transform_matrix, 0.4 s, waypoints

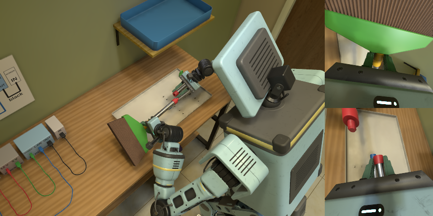R 549 -51 109, 27 68 -68, 92 2 39, 25. L 486 244 163, 77 1 -63, 63 0 77, 26. Base. Camera -15 726 1285, 38 -45 -81, -71 -71 6
right matrix: -0.280 0.921 0.271 0.549 0.736 0.025 0.677 -0.051 0.616 0.389 -0.685 0.109; gripper: 0.025
left matrix: -0.007 0.632 0.775 0.486 1.000 0.001 0.009 0.244 0.005 0.775 -0.632 0.163; gripper: 0.026
base: 0.000 0.000 0.000

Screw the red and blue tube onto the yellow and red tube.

right matrix: -0.584 0.604 0.542 0.496 0.691 0.019 0.722 -0.062 0.426 0.796 -0.429 0.149; gripper: 0.001
left matrix: -0.008 0.631 0.776 0.486 1.000 -0.001 0.011 0.243 0.008 0.776 -0.631 0.164; gripper: 0.000
